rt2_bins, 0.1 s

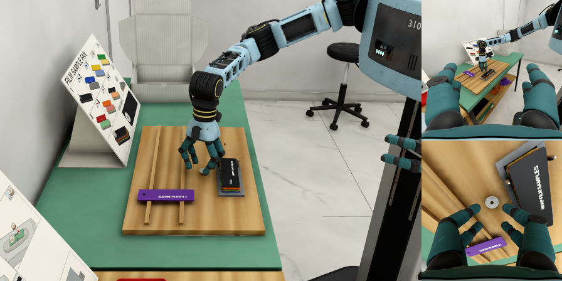R 562 -171 57, 7 5 -100, -60 80 0, 35, tips 18 -26 131, 19 25 131, -19 25 131, -19 -25 131. L 354 279 315, 23 -97 -7, -97 -22 -7, 112, tips 19 66 131, 19 -66 131, -19 -66 131, -19 66 131. Base. Camera 1024 788 719, -40 -78 -48, -90 44 3

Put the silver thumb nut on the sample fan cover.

0 128 128 125 128 128 128 176 128 128 128 128 128 128 128 128 128 128 128 128 128 128 128 128 128 128 0 128 128 128 128 128 128 128 128 128 128 128 128 128 128 128
